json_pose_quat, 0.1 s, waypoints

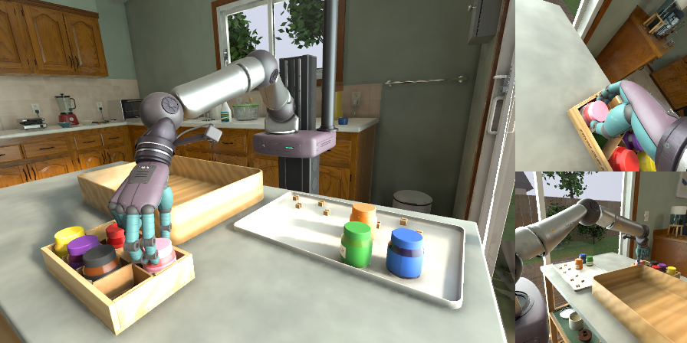R 802 186 71, 0 0 -100, 87 49 0, 40, tips 16 20 124, 24 76 126, 7 75 125, -11 43 56, -22 42 51. Base. Camera 1013 546 298, -78 -56 -27, -57 82 -5
{"arm": {"position": [0.802, 0.186, 0.071], "rotation": [0.003, 0.507, 0.862, 0.000], "gripper": 0.040, "thumb": [0.016, 0.020, 0.124], "index": [0.024, 0.076, 0.126], "middle": [0.007, 0.075, 0.125], "ring": [-0.011, 0.043, 0.056], "little": [-0.022, 0.042, 0.051]}, "base": [0.000, 0.000, 0.000]}

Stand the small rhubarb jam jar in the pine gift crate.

{"arm": {"position": [0.802, 0.187, 0.076], "rotation": [-0.002, 0.508, 0.862, -0.001], "gripper": 0.050, "thumb": [0.016, 0.013, 0.124], "index": [0.023, 0.082, 0.126], "middle": [0.007, 0.082, 0.125], "ring": [-0.011, 0.043, 0.057], "little": [-0.021, 0.040, 0.053]}}
